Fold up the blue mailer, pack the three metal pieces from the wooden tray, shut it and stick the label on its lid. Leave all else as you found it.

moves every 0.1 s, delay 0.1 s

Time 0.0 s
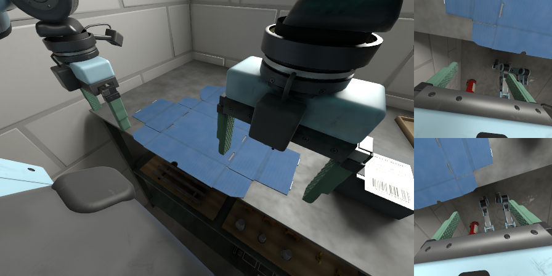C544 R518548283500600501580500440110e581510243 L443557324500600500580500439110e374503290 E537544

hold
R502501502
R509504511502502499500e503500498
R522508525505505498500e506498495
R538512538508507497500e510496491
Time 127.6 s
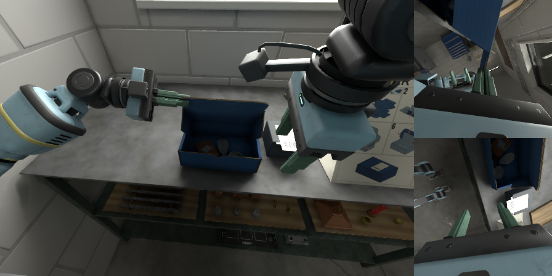C544 R532554297502597524511476596062e606512272 L488551334599513499509437577002e381567282 E506544

L501505496511500499500
L500509492523500498500
L499515489534500496500e494520485
L499519488543500495500
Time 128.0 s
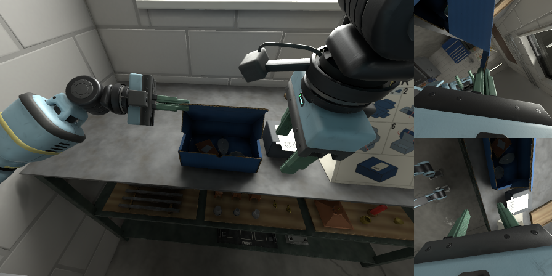C544 R532554297502597524511476596062e606512272 L488555330600509502507416555002e379572278 E506544

L499521490547500495500
L500521492549500495500
L501522496550500494500
L501522498549500494500e520540484
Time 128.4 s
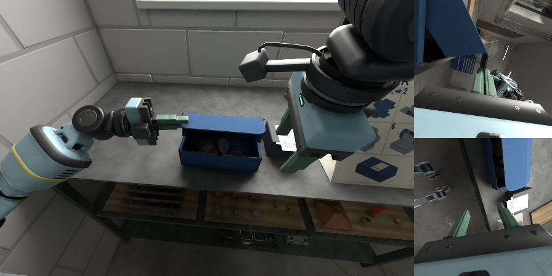C544 R532554297502597524511476596062e606512272 L487562327600499505500400497002e381584272 E506544

L501521500546500495500
L501517503542500495500
L502513503533500496500
L502507503520500498500
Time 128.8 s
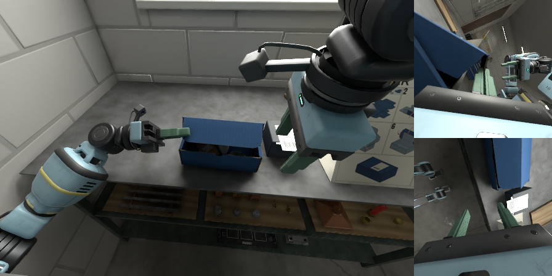C544 R532554297502597524511476596062e606512272 L487571328599488500491425434002e393602266 E506544

L501495502494499501500
L500482502470499504500e478474510
L499475504458500506500e470458517
L499473505454500506538e474454520
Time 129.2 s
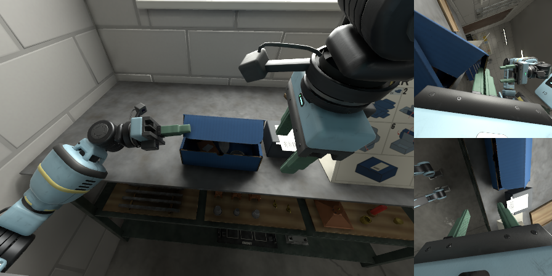C544 R532554297502597524511476596062e606512272 L488566329600493504495408462002e386593270 E506544

L499476506457500505500e482458518
L499481505465500504500
L499487504476500503500
L498494502487500502500
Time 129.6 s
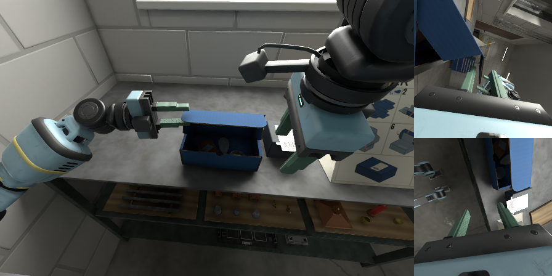C544 R532554297502597524511476596062e606512272 L488558331600501506501401511038e381581275 E506544

L488498500495501501500
L473499499
L473499499500500500500
L487499499
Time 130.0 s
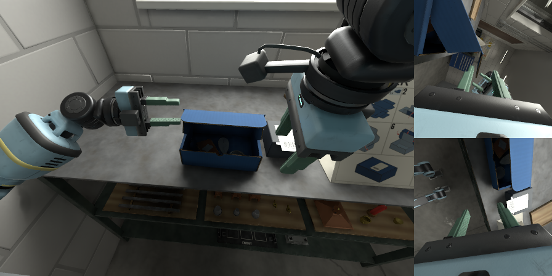C544 R532554297502597524511476596062e606512272 L479557331600503505502402519040e376577272 E506544

hold
hold
R499500501 L499501501
R495501508501500499500 L492505507501501502500
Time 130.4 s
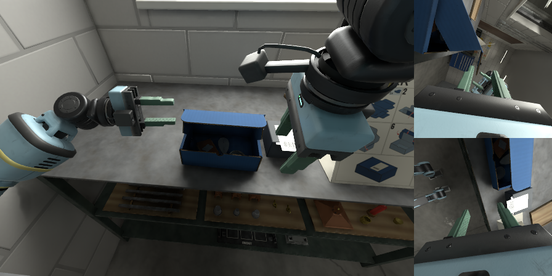C544 R532554297502597524511476596062e606512272 L479557331600503505502402519040e376577272 E506544

R491501517502500499500 L487510516502501505460
R486498523504500500500 L495518531503502508500
R482493525505500500500 L507526542503503509500e527497530
R478489527505500499500 L515527545503503510500
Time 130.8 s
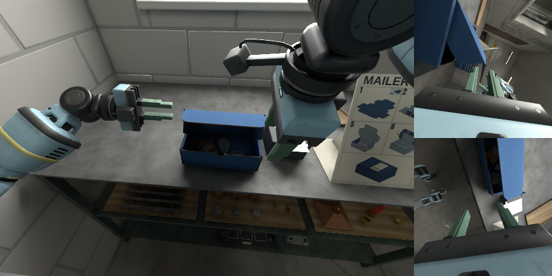C544 R527553306503596528511471595062e599511276 L477564343599513502513402515007e382576279 E506544

R475487530506500499500 L516526543503503511500
R473489533506500500500 L514524539504503511500
R473494536505500500500e470496511 L512524537504504512500
R478499533504500500500e474498509 L511524535505504513500
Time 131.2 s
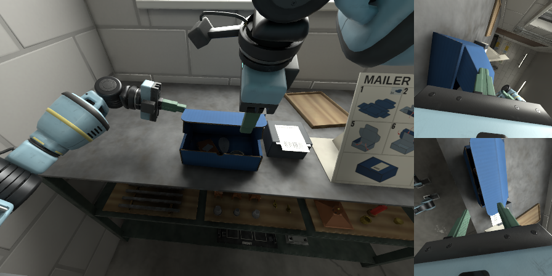C544 R517548318504594535511465593062e590509280 L483573359596526498526404509000e395574290 E506544

R483503528503499500500 L510523533505505514500
R487505524503499500500 L513526527505505515500
R488504522 L521528520505506515500
R489504520502500500500 L525530511504506514500
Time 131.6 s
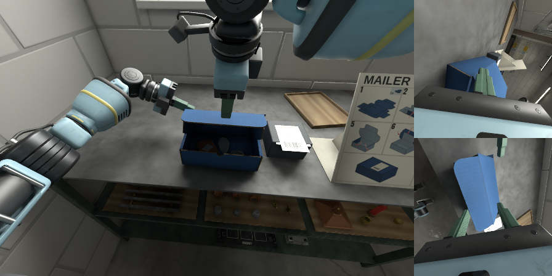C544 R509550331505592539510461592062e578510284 L490586372588548492548412498000e421563302 E506544

R491503518 L524524499503504511500
R493502515 L519517491502502507500
R494501508501500500500 L510509492
hold
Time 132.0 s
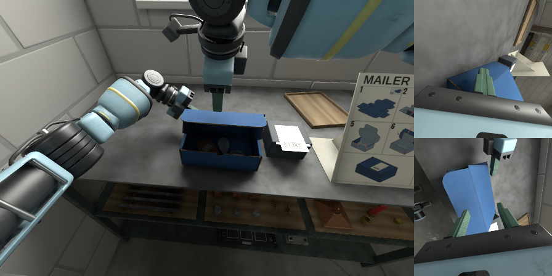C544 R506551337505592540510460591062e573512286 L498593371581557490557418494000e428563303 E506544

L500500500501500500500
R501500500
L500500500500500500500
R500503500 L500501500
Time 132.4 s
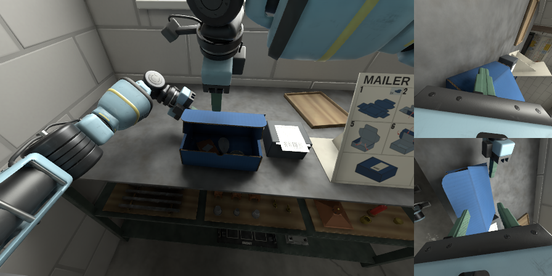C544 R506551337505591540510460591062e573512286 L498593371581557491557418493000e427563303 E506544

R500512497 L501502497
R500520495 L502504495
R499521495e504507502 L502506495
R499517496e503504501 L502505495
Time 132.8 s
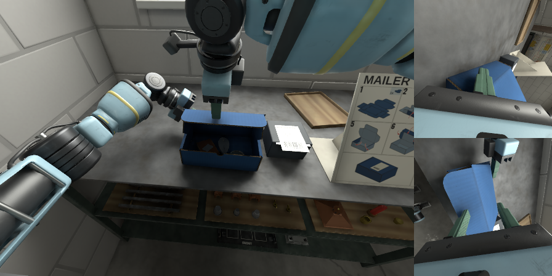C544 R506558336505591540510460591062e574514287 L498595369581557491557418493000e425565303 E506544

R499513496 L502503496
R500512497
R500512498
R500514499
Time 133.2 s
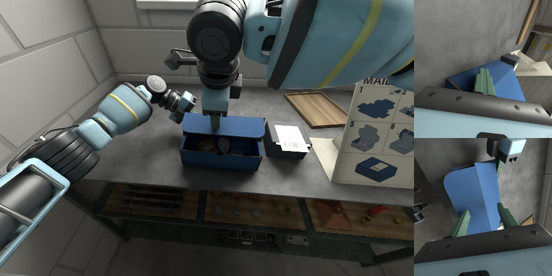C544 R505563334505592540510460591062e575516288 L499596368581557490557418493000e424566302 E506544

R500519500
R500523503
R501521507
R502516511
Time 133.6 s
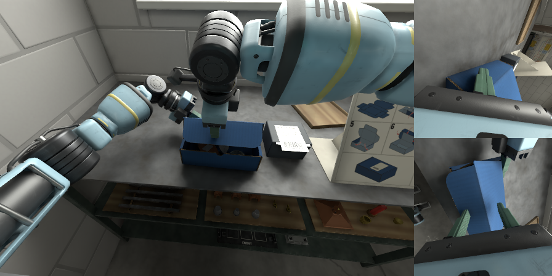C544 R505571335505592540510460591063e575521289 L499596368581557490557418493000e424566302 E506544

R502512513501500500500
R502511511
R501511507
R501512504e499503501
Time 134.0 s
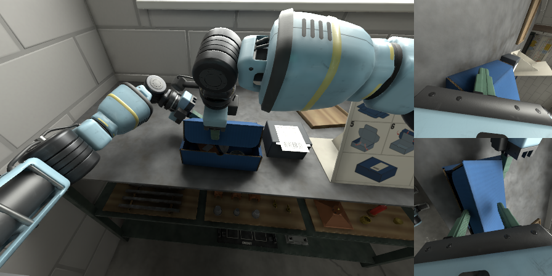C544 R506576338504592540510460591063e575524290 L499596368581557490557418493000e425566302 E506544

R500513501499500500500e499503501
R500514499497500500500
R500515498496500501500
R500514498496500501500
